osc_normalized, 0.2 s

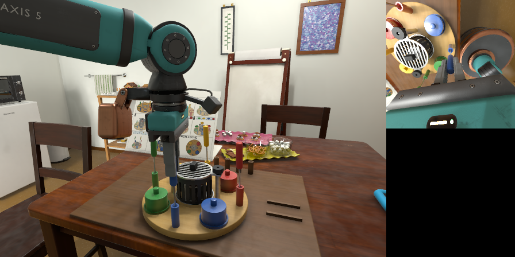R 375 -249 169, 0 1 -100, -97 -24 0, 15. Camera 36 -459 359, 87 41 -27, 42 -91 -3

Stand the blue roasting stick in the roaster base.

[-0.003, -0.002, -0.001, -0.002, 0.005, 0.000, 0.53]
